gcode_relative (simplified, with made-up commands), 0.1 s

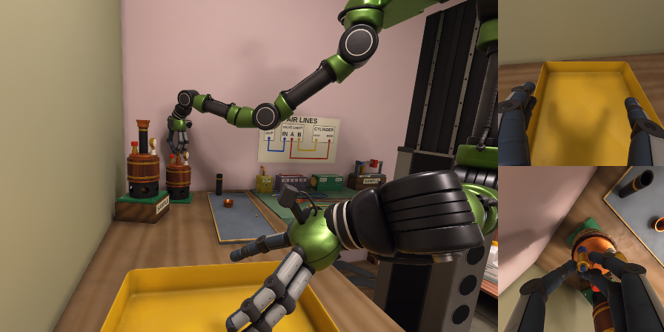R 676 -581 217, -1 0 -100, -73 68 1, 7, tips 0 -14 145, 12 19 146, -12 1 145. L 565 267 150, 81 -12 -58, -16 -99 -3, 126, tips 0 75 145, 12 -74 147, -12 -74 147. Base. Camera 640 551 361, -25 -95 -18, -97 25 6

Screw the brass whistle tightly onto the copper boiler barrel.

T1 G91 G1 X0.1 Y-0.2 Z0.7 A0.1 B0.2 C-10.8 S5.6
T1 M100 (middle) 0.0 -1.0 0.0
